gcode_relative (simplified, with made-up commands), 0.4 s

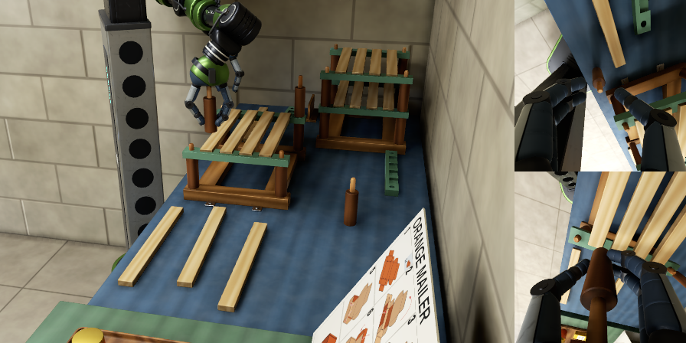R 26 -397 218, -2 2 -100, 100 -9 -2, 20, tips 0 -20 144, 12 17 146, -12 17 146. L 179 4 170, 4 -9 -100, 55 -83 9, 39, tips 0 29 145, 12 -28 146, -12 -27 146. Base. Camera -268 -1667 688, 28 86 -43, 95 -31 0

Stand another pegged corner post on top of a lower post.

T1 G91 G1 X-27.8 Y17.4 Z-21.2 A-0.6 B0.1 C-1.8 S5.5
T2 G91 G1 X-7.8 Y-9.4 Z-16.8 A0.4 B-0.2 C-2.0 S39.2
